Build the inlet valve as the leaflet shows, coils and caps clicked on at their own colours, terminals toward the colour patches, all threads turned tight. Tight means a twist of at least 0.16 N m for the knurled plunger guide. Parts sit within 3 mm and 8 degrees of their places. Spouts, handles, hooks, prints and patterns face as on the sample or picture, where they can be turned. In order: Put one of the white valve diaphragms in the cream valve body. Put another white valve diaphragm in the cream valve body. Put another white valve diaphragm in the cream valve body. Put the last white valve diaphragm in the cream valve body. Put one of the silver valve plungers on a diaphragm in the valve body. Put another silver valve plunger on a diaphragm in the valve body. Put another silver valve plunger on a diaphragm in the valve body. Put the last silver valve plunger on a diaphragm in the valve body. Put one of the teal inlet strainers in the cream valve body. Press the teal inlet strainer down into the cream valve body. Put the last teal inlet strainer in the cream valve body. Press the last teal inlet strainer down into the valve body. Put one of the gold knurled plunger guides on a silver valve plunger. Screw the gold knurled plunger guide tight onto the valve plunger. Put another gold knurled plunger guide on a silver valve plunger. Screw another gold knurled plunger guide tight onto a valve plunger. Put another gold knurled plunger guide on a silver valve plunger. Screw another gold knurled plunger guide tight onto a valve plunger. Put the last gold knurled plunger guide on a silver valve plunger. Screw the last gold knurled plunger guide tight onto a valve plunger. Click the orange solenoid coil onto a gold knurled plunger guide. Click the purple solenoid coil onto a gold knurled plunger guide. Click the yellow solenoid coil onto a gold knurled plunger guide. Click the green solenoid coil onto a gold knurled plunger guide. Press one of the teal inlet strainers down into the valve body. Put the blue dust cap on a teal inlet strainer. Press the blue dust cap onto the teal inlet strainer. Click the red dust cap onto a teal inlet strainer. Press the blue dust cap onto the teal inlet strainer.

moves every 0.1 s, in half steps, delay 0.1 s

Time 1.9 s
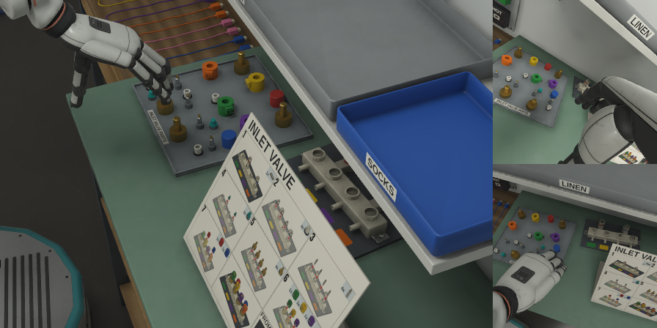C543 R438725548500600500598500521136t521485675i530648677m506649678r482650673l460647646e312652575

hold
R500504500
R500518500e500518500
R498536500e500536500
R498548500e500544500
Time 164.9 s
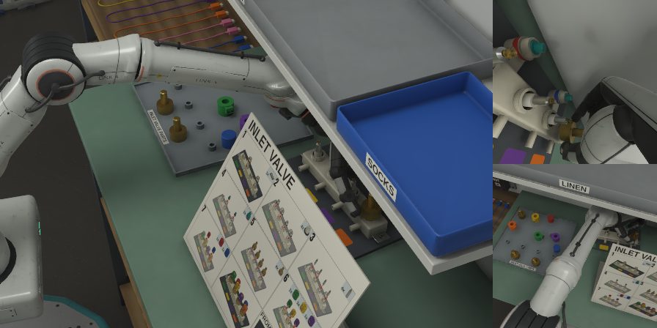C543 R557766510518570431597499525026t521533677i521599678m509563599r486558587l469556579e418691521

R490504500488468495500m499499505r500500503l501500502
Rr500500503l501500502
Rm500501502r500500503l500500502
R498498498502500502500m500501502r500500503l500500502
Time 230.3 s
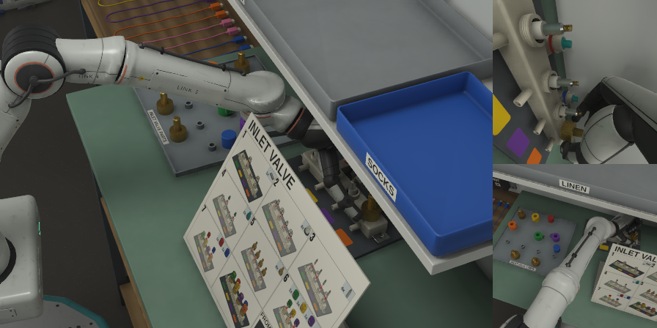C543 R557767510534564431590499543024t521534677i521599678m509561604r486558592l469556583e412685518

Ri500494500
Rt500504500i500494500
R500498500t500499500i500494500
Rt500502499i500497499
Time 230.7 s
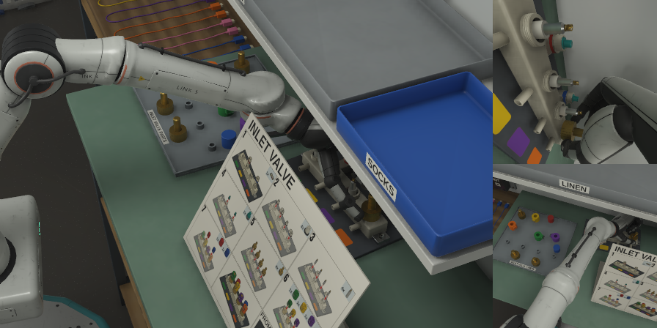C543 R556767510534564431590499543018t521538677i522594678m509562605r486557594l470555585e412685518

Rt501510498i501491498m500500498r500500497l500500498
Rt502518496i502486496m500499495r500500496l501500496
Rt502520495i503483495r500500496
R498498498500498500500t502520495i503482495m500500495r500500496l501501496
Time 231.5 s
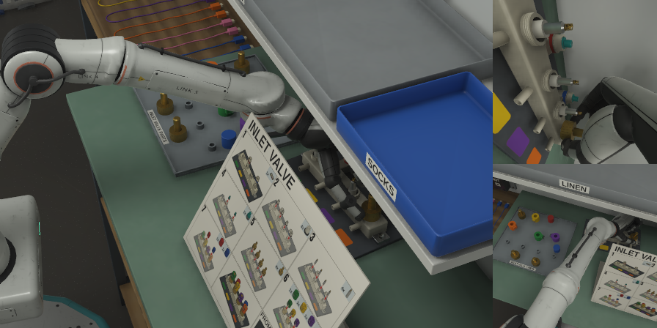C543 R557767510534564431590499544015t522539676i523591678m509561596r486557586l470556578e412685518

R506496498516532505500m500500496r499501496l500501497
R510494498522548507500m500501496l500501497
R510494496526560505500r500502498
R510494494528562503500m500502498l500501498
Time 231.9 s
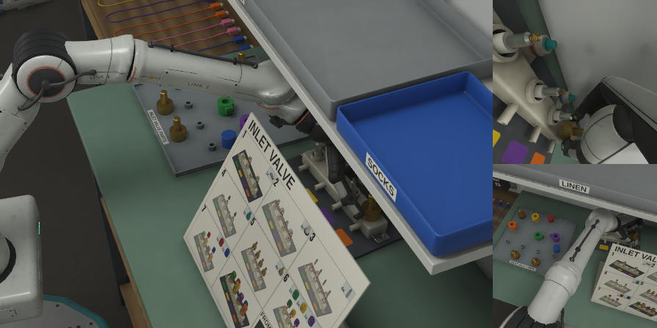C543 R557767510517572433597498523015t521539677i523590678m509562591r486558581l469558574e417690521

R508494494526560499500
R506494492526560495500r499502499
R504496494522554493500
R502496494518546493500
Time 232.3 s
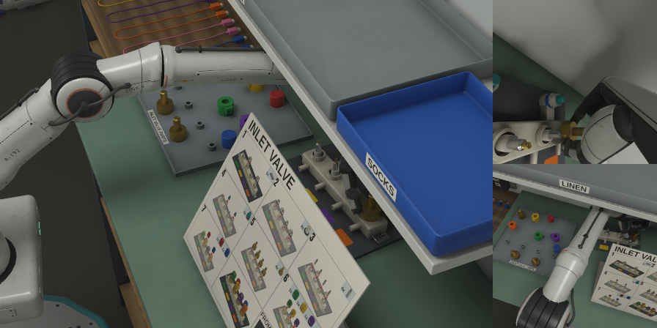C543 R557767510490585449597497476016t520539676i523590678m509564589r486560580l469559572e430704524

R500498494512532495500
R500498498506516498500t505520495r500501499
hold
hold
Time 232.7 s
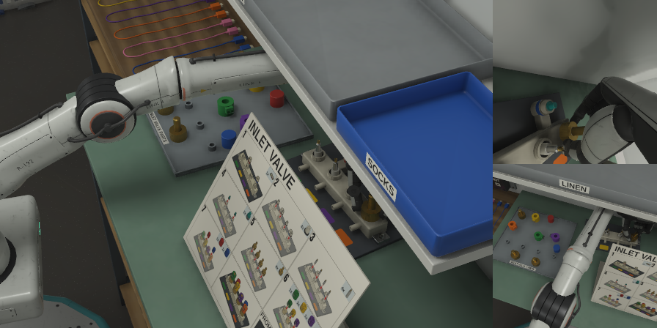C543 R557767510482591462588498453016t519539676i523590678m509564589r485561580l469559572e436716524

Rt504515496i501487496
R498500500498498500500t501505499i500496499
R498500502492484504500t500499500i500501500
R496500504484466507500t500499500
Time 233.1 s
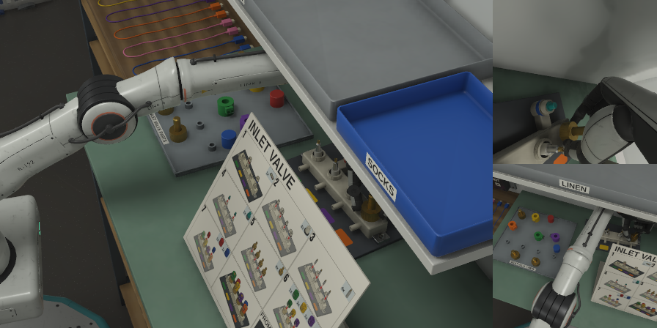C543 R557767510482590461588497454017t519539676i522591678m509564589r486561579l469559572e436716524

R494500504478452505500t500499500i501501500
R492500506476446505500t500498500i501502500
R490502506474442503500t500495500i500506500m500499502r500499502l500499502
R488502505472438499500i499506500m500499508
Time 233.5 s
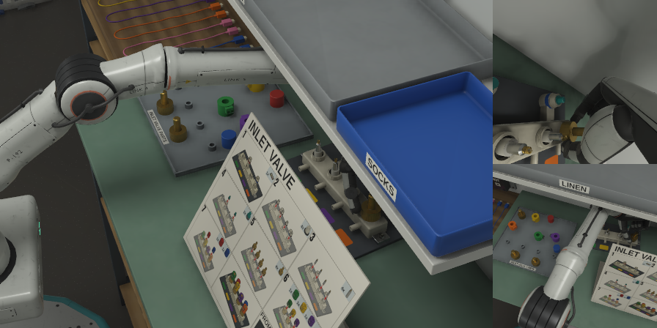C543 R557767510493582443599498484021t520536677i523593678m509564589r486561579l469559572e428703524

R486502503472436497500t501498500m500499508r500497508l500499506
R486502501478442495500t501501500i499501500m499500509r500498505l502496506
R488504499482452493500t501502500m499500508r500496506l501498507
R490502498490470494500m500499505r500497505l501499506
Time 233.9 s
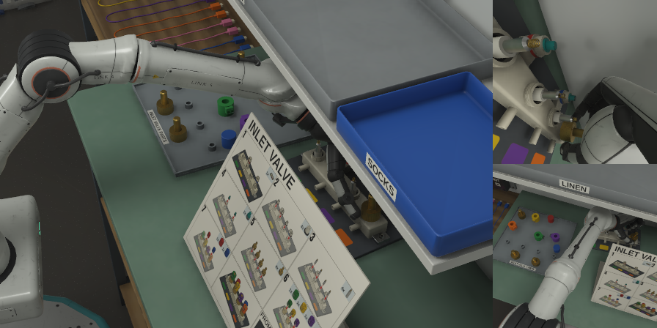C543 R557767510523568430595499530027t520533677i522599678m509562599r486558586l469556578e415689520

Rm500500503
R498498498500498500500m500500502r500500503l501500503
R500498498r500501502
Rt501501500i500498500r500502502
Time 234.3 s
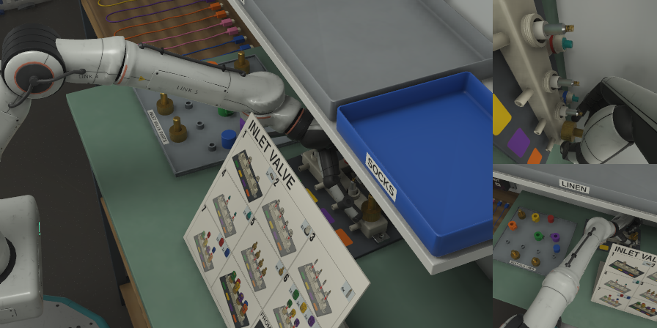C543 R557767510534563431590499543025t521534677i522599678m509562604r486555592l470555584e412685518

Rt501505500i500494500
hold
Rt500504500i500494500
Rt500499500i500494500
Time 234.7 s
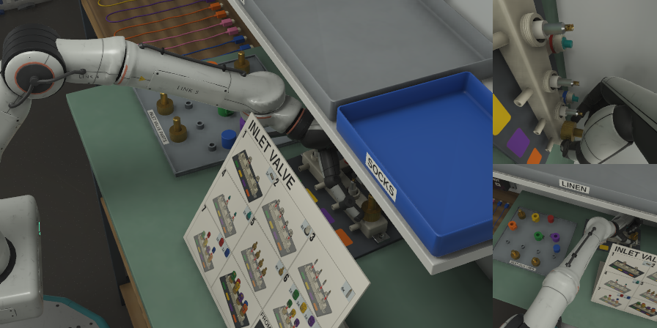C543 R557767510534564431590499543019t522538677i522595678m509561605r486557593l470555585e412685518

Ri500494500
Rt500503499i500496499
Rt500511498i501490497m500500498r500500498l500500498
Rt501517496i502484495m500500495r500500496l501500496
Rt502519495i503481494r500500496
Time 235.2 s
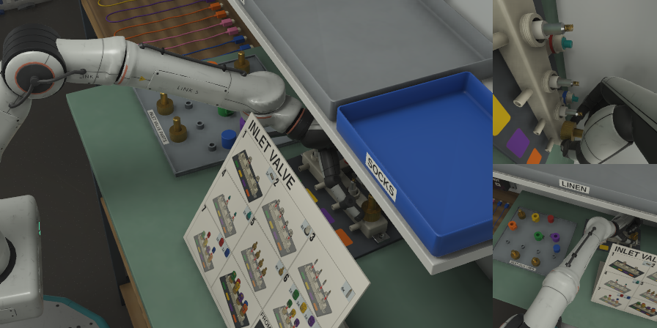C543 R557767510534564431590499543016t522538676i522591678m509562605r486557593l470555584e412685518

Rt501519495i503480494m500500495r500500496l501501496
Rm500500496r500500496l501501496
R498498500500498500500m500500496r500501496
R496498498500496500500m500500496r500501496l500501497
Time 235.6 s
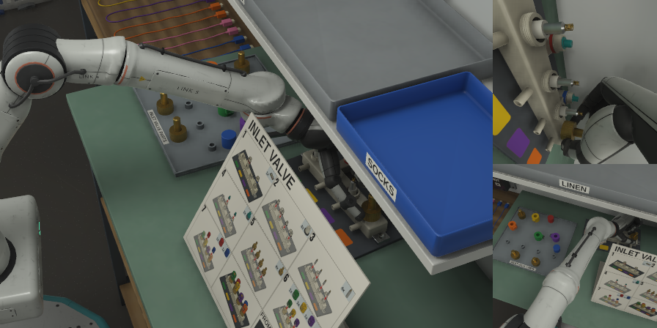C543 R557767510534564431590499543015t522539676i522590678m509562598r486557587l470556579e412685518

Ri503481494m500500496r500501496l500501497
R500496498504508502500m500500496r499501496l500501497
R504494498510524504500m500500496l500501497
R508494498518542505500m500501497r499502498
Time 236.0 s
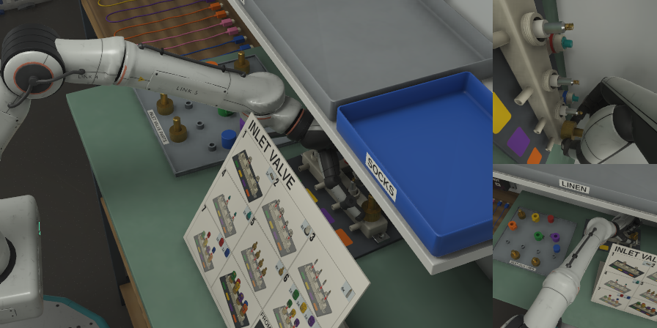C543 R557767510533565431591499542015t521540676i522590678m509562593r486558582l470558575e412686518

R510492496526556507500m500502498l500501498
R508494496526554505500
R504496498518542501500m500501499r500502499
R502496498510524500500
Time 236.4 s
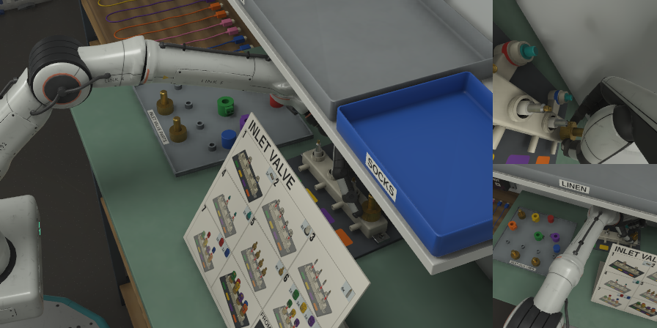C543 R557767510505577437600498507016t521539676i522590678m509564589r486560580l469559572e422695522

hold
R498498500498502500500
hold
R498498500500500500500
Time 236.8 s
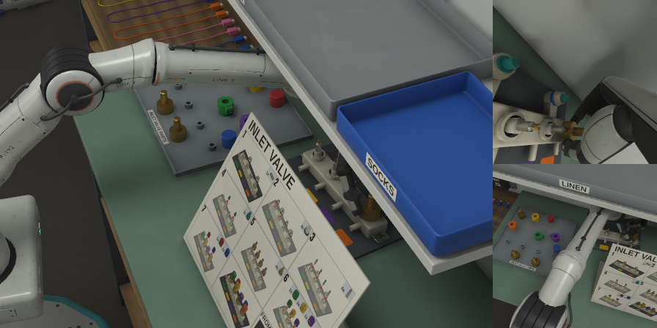C543 R557767510499580440600498495016t520539676i522590678m509564589r486561580l469559572e425698523

Rt503519495
hold
R498496498504508500500
R500496496510522498500
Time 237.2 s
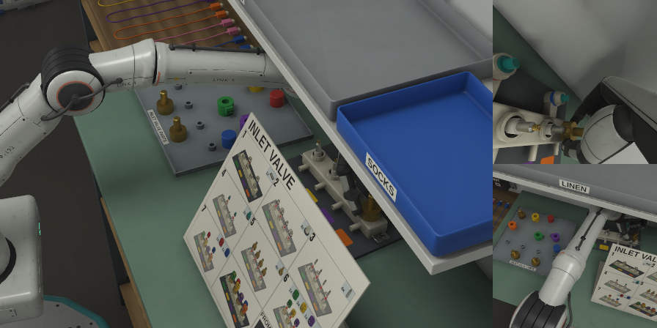C543 R557767510499580440600498495016t521539676i522590678m509564589r486561580l469559572e425698523

R502496494518536497500
R504494492522548495500
R502496494520546493500
R500496496514536493500
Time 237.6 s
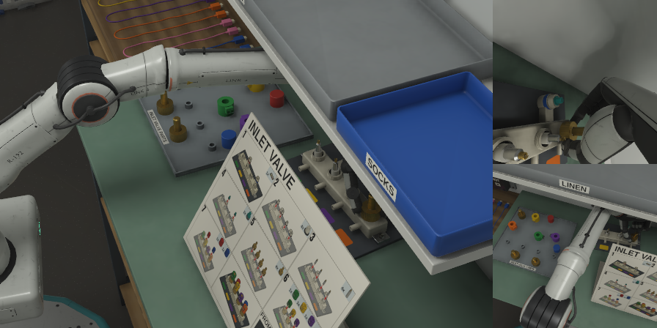C543 R557767510487587452595498470016t521539676i522590678m509564589r486561580l469559572e432707524

R500496498508522498500
R498498500502508500500
Rt504519495
R498498500
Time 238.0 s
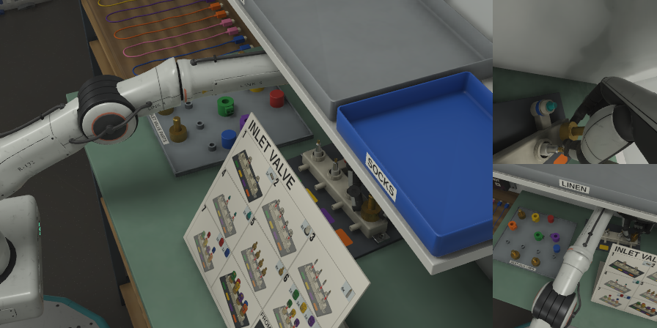C543 R558767509482590461588498453016t520539676i522590678m509564589r486561580l469559572e437716524

hold
Rt504518496i502484495
Rt502508498i501493498
R498498500500502500500t500499500i500501500
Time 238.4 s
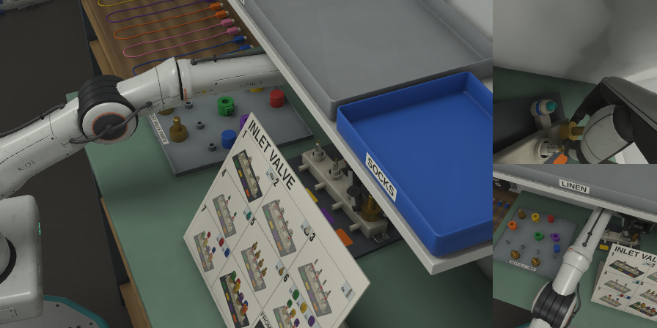C543 R558767509482590461588497453016t521539676i522590678m509564589r486561580l469559572e437717525

R498498502496490502500t500499500
R496500504488470505500t500498500i500501500
R494500504480454507500t500498500i500502500
R492500506476444505500t500497500i500503500
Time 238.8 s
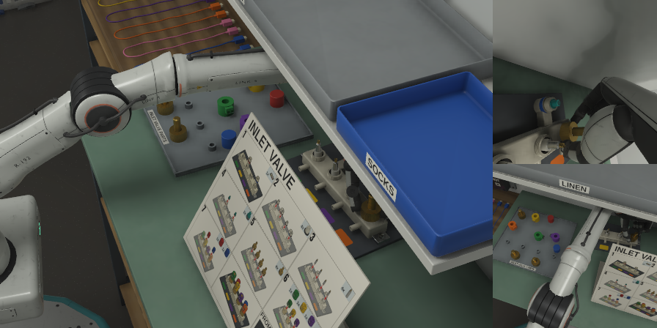C543 R557767510485587453594498466020t521537676i522593678m509564589r486561580l469559572e434712525

R490502506474440503500t500495500i500507500m500498507r500499502l501498505
R488502505472438499500t501496500i500505500m500499508r500497509l500498505
R486504503472436497500t501500500m500500508r500498506l501498508
R486502503476442495500m499500508
